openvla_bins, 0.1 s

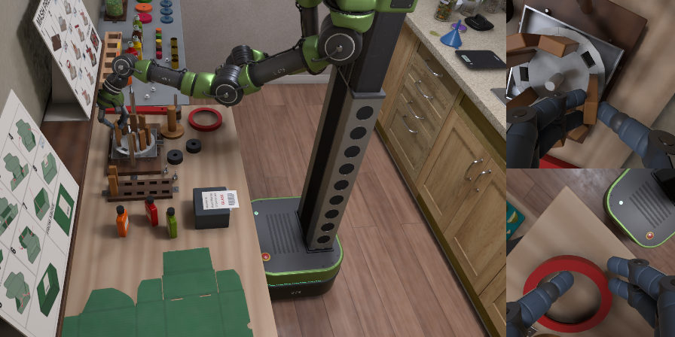R -119 -279 1838, -9 72 69, 85 41 -32, 32, tips 0 -25 145, 12 24 146, -12 24 147. L -484 -155 1579, -5 70 71, -89 29 -35, 8, tips 0 13 145, 12 -12 146, -12 -12 147. Base. Camera 1170, 9 -71 -69

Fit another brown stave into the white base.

128 128 128 128 128 128 64 128 128 128 128 128 128 128 128 128 128 128 128 128 128 128 0 128 128 128 128 128 128 128 128 128 128 128 128
